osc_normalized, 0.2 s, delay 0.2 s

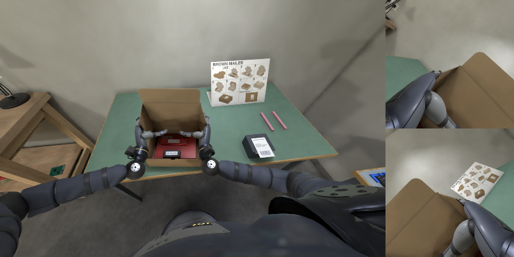R 518 -101 1022, 82 58 1, 57 -81 14, 96, tips 16 -23 117, 20 118 117, 4 118 119, -13 118 115, -28 114 95. L 549 60 1031, 60 -80 0, -79 -60 -13, 96, tips 15 23 117, 21 -121 116, 4 -120 118, -12 -118 115, -28 -114 95. Base. Head -13 51. Camera 124 -17 1478, 61 -14 -78, -23 -97 0

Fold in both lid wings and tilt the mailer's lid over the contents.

[0.014, 0.014, 0.015, 0.017, 0.002, -0.065, -1.00, 0.000, 0.000, 0.000, 0.005, -0.009, 0.002, 0.000, 0.000, 0.000, 0.000, 0.000, 0.000, 0.000, 0.000, 0.000, 0.001, -0.003, 0.000, 0.003, -0.001, 0.005, -1.00, 0.000, 0.000, 0.000, 0.002, 0.022, 0.006, 0.000, 0.010, 0.000, 0.000, 0.000, 0.000, 0.000, 0.000, 0.000, 0.000, 0.000, 0.000, 0.000, 0.000]
